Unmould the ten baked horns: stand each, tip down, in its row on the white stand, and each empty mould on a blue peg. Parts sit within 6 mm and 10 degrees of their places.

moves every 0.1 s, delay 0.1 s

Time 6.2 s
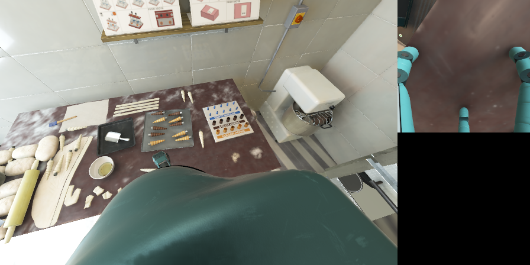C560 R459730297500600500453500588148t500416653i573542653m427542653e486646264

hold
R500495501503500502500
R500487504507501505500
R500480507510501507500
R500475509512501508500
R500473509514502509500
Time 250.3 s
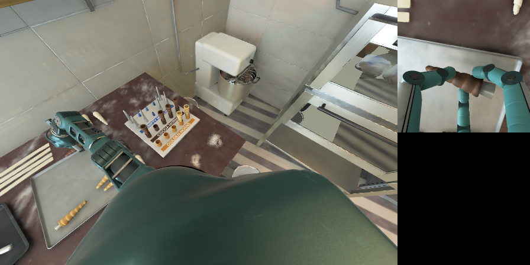C560 R348656325473596506590523537033t500477651i521512651m477513651e434604290

R501481500i493499498m510495496e500481500
R500483500i493499498m510495496e500480500
R500488500i492499497m510495496e500480500
R500495500i492499497m510495496
Ri492500498m510495496
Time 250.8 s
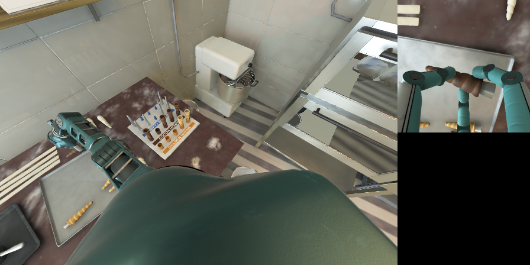C560 R348658325473596507590523537033t500477651i521512651m477513651e434603290

Ri492500498m510495496
Ri492500498m511495496
Ri492500498m511495496
R502498503502500500500i492500498m511495496
R509497513506500497500i492500497m511495496
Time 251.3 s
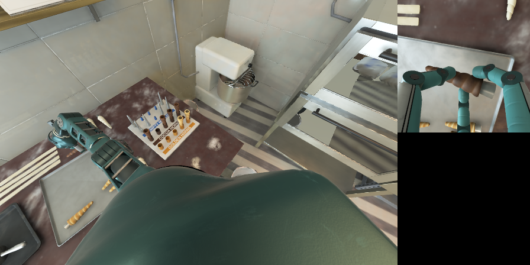C560 R348658325473596507590523537033t500477651i521512651m477513651e434603290

R517496523511500495500i492500497m511495496
R523494531515501494500i492500497m511496496
R527493533516501492500i492500498m511496496
R528490533516502491500i492500498m511496496
R528489532517503491500t499500500i492500498m511496496
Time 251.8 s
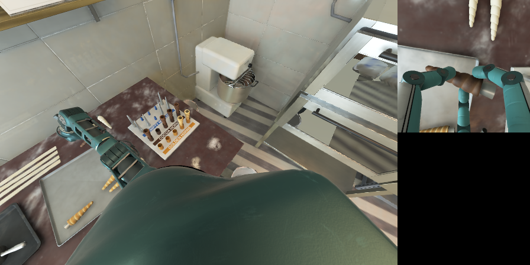C560 R359655340483594529592504539033t500477651i521512651m477513651e438607291

R529488530517503491500i492500497m511495495
R530486529516504490500i492500497m511495495
R531484527515505490500i492500497m511496496
R533482525514506490500i492500497m510496496
R535480523514506489500i491500497m510496496
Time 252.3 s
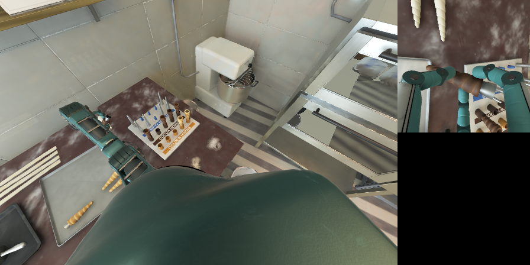C560 R376647356502583556593478530033t500476651i521512651m478513651e441612290

R537478521514507488500i491500497m510496496
R539478518513508488500i491501497m510496496
R541479515511508487500i491501497m510496496
R543480513510508486500i491501498m510496496
R544485510509508485500i492501498m510496496
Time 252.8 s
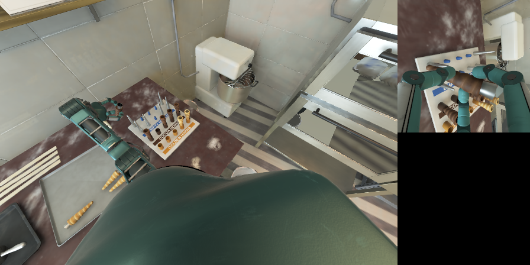C560 R397635367527565571588453510033t500476651i521512650m478513651e445616290

R545494506507508484500i491501498m511496496
R545504501505507483500i491501497m511496496
R543518494503507483500i491501497m511496496
R540527488502507483500i491501497m511496496
R536533485501506483500i491501497m511496496
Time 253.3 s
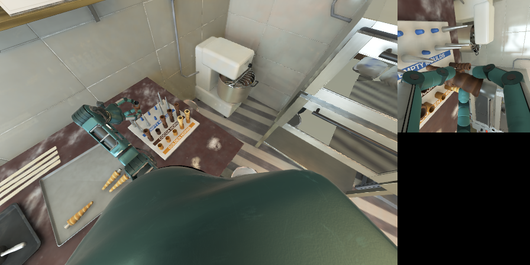C560 R422637367552546572570429494033t500476651i521512651m478513651e450623287

R532534484500506483500i491501497m511496496
R526532486499505485500i491501498m511496496
R518525489499504488500i492501498m511497496
R509513494500502493500i492501498m511496496
Ri491500497m511496495
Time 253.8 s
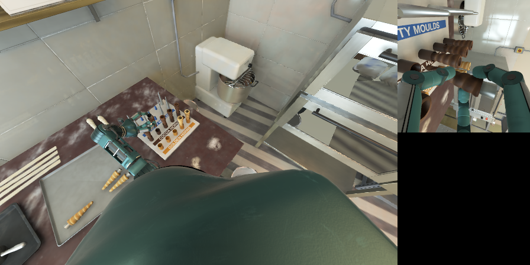C560 R436652360569529566548413489033t500476651i521512651m478513651e456631280

R500500500i491500497m511496495
Ri491500497m511497496
R500501500499500500500i491500497m510497497
R500502500497500500500i491500497m510497496
R500504500495499500500i491500497m511497496
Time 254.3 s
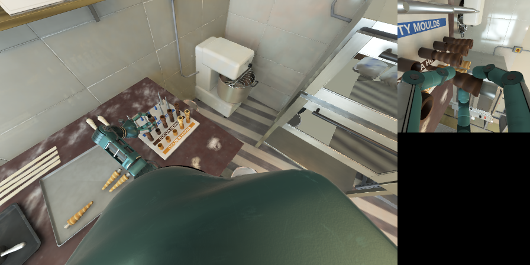C560 R437652360569530566548413490033t500476651i521512651m478513651e456631280

R500504500494498500500i492500497m512496495
R500506500494498500500i492500497m511497496
R500512500i492500497m511497496
R500518500t499500500i491500497m511497496
R500523500i492500498m511497496
